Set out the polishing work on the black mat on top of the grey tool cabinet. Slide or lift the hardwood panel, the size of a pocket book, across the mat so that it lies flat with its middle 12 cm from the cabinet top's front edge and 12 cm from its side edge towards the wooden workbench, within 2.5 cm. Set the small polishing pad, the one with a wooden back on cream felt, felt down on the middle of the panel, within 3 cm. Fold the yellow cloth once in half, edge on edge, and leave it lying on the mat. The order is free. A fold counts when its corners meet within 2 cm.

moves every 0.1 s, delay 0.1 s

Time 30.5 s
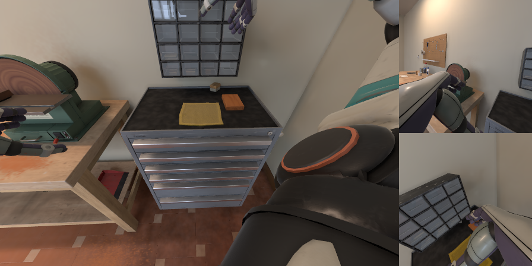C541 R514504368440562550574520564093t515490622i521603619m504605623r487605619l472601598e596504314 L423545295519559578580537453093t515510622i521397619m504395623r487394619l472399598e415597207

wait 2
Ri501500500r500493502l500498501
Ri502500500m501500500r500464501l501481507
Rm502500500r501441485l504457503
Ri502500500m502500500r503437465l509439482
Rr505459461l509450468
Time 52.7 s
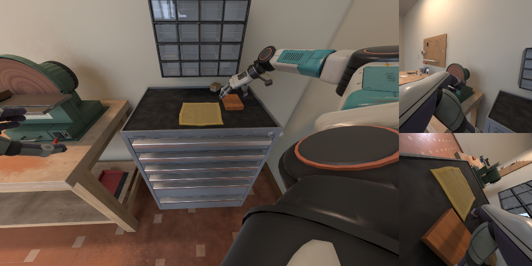C541 R544584409497594534400500493093t509488620i522612616m504613621r491531578l482532570e595527322 L423545295519559578580537453093t515510622i521397619m504395623r487394619l472399598e415597207

R499516505
R500512504
R500506502
hold
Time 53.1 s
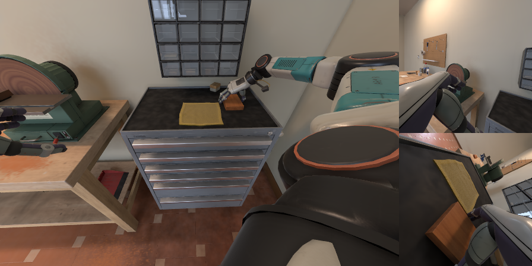C541 R544590412497594534400500493093t509488620i522612616m504613621r491531578l482532570e593530325 L423545295519560578580537453093t515510622i521397619m504395623r487394619l472399598e415597207

hold
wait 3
R501499500
hold
hold
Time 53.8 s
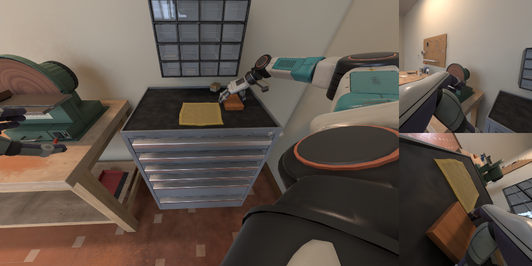C541 R544590412498594534400500493093t509488620i522612616m504613621r491531578l482532570e593530325 L423545295519559578580537453093t515510622i521397619m504395623r487394619l472399598e415597207

hold
Rt506508501i501489504m502488502
Rt506509502i501487505m502487502
Rt505508501i501489504
R500498499t501507501i501499501m500494501
R500491497t500501500m500494500
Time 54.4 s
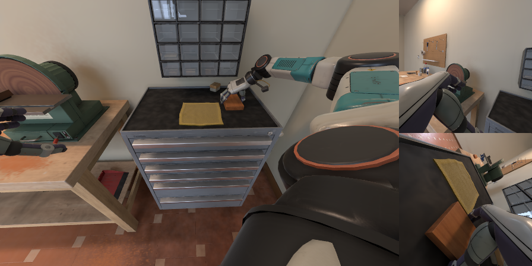C541 R544590412497594534400500493092t515495622i523602619m506602623r491531578l482532570e593530325 L423545295519559578580537453093t515510622i521397619m504395623r487394619l472399598e415597207

R496483495
R482481491t500501500m500501500
R467485487t501515501i499494502m500495501r500500498l501500499
R458492486t501516501m500495501r500499496l501499497
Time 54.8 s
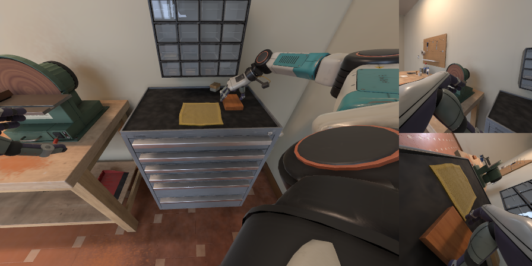C541 R540584409497594534400500493089t515496622i524603619m506597623r491531578l482532570e594529324 L423545295519559578580537453093t515510622i521397619m504395623r487394619l472399598e415597207

R453497485t500515501i500493502m500493500l501499496
R451499484500501500500t499496499i501500500m500501499r500500501l500500502
R451499484t499495499i500498500m500499499l500501503
R452499485t500497499i500497501m500496500
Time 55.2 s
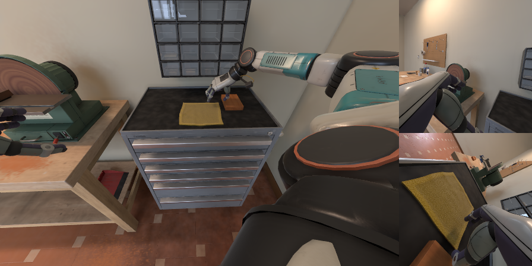C541 R523582404498594534400500494068t515511623i523597621m506592623r492531575l482531567e592530325 L423545295519560578580537453093t515510622i521397619m504395623r487394619l472399598e415597207

R452499485i500498501m500495500
R452499485t500503500i500498501m500495500
R451499485t500503500i500497501m500495500
R451499484t500502500i500496501m500495500
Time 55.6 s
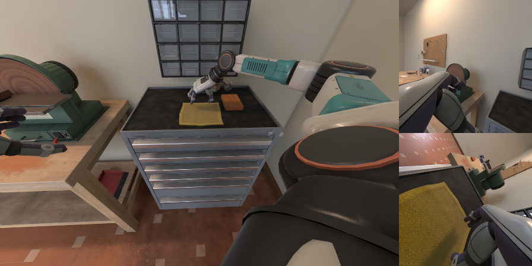C541 R502582397498594534400500494070t515507622i524595622m506589623r491531578l482532570e585537331 L423545295518560578580537453093t515510622i521397619m504395623r487394619l472399598e415597207

R452499484i500495501m500495500
R452499485t500501500i500495501m500495500
R451499485t500501500i500495500m500495500e466513514
R452500484t500502500m500495500
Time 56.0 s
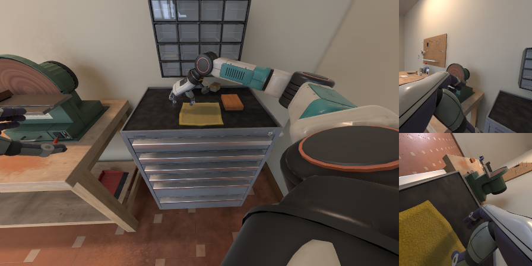C541 R477582389498594534400500495061t515509622i524589623m506583623r491531578l482532570e572545337 L423545295518560578580537453093t515510622i521397619m504395623r487394619l472399598e415597207

R453499484t500503500i500497500m500495500
R453500485t500503500i500495500m500495500
R456503486500501500500t500503500i500493500m500495500
R470510490t500503500i500495500m500495500
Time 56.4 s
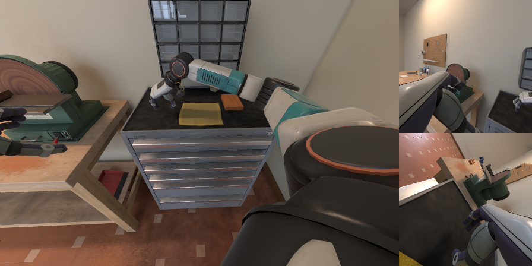C541 R459582383498594534400500495054t515512622i524585623m506577623r491531578l482532570e556550342 L423545295518559578580537453093t515510622i521397619m504395623r487394619l472399598e415597207

R486517495t500503500i500495500m500495500
R496516498t500503500i500494500m500495500
R500511499t500503500m500495500
R500505499t500504500i500495500m500495500
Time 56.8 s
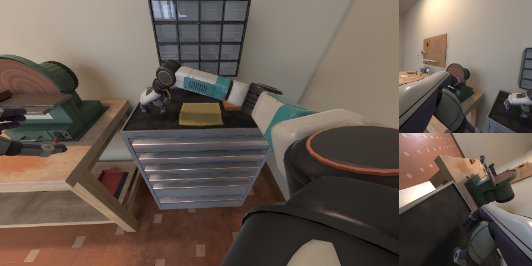C541 R447588379499594534400501496043t515516622i524577623m506570623r491531578l482532570e548554343 L423545295519560578580537453093t515510622i521397619m504395623r487394619l472399598e415597207

Rt500504500i500495500m500495500
Rt500505500m500495500
Rt500505500i500495500m500495500
Rt500505500i500495500m500495500
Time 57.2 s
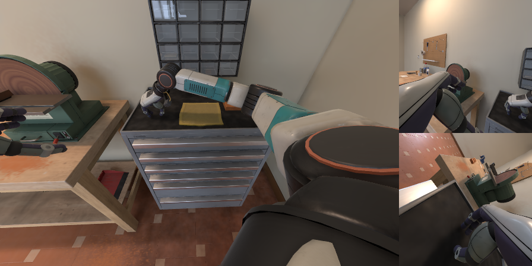C541 R447590379499594534400500495034t515519622i524572623m506565623r491531578l482532570e549555342 L423545295519559578580537453093t515510622i521397619m504395623r487394619l472399598e415597207

Rt499505500i500495500m500495500
Rt499505500i500495500m500495500
Rt500505500i500495500m500495500
Rt500506500i500495500m500495500
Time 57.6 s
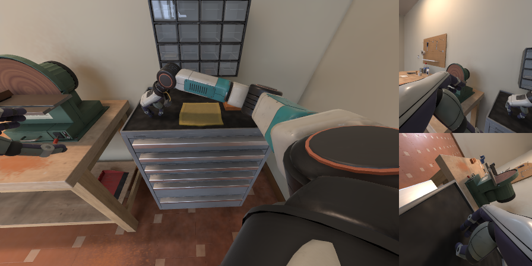C541 R447590379499594534400500495021t515526622i524565623m506558623r491531578l482532570e549555342 L423545295519559578580537453093t515510622i521397619m504395623r487394619l472399598e415597207

Rt500506500i500495499m500495500
Rt500506500i500495499m500496500
Rt500506500
Rt500506500i500499500
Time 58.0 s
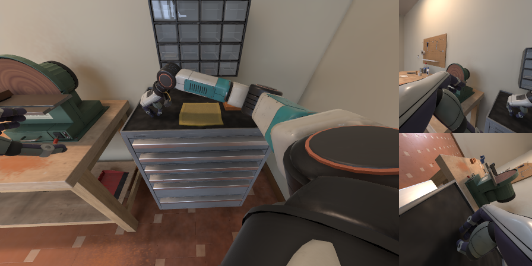C541 R448590379499594534400500495008t515532622i524559622m506552623r491531578l482532570e549555342 L423545295519559578580537453093t515510622i521397619m504395623r487394619l472399598e415597207

Rt500506500i500498500
Rt499495499i499502500m499505500
Rt497482500i498506501m499506501
Rt495471502i498510502m499506501
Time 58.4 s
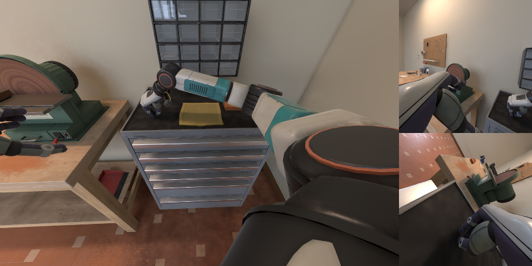C541 R448590379499594534400500495002t515538622i524557622m506552623r491531578l482532570e549555342 L423545295519559578580537453093t515510622i521397619m504395623r487394619l472399598e415597207

Rt496475501i497510501m499510502
Rt498483500i498509501m500514504
Rt498488499i499509500m500514503
Rt498489499i500509500m500514502
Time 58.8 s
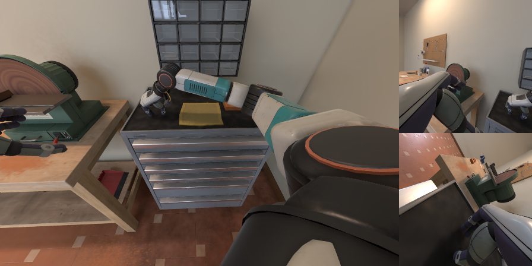C541 R448590379499594534400500495041t511509623i520569623m504564625r491531578l482532570e549555342 L423545295519559578580537453093t515510622i521397619m504395623r487394619l472399598e415597207

Rt498488499i500509500m500512501
Rt498488499i500509500m500512501
Rt498488498i501509500m500512500
Rt499492498i501509499m500511499
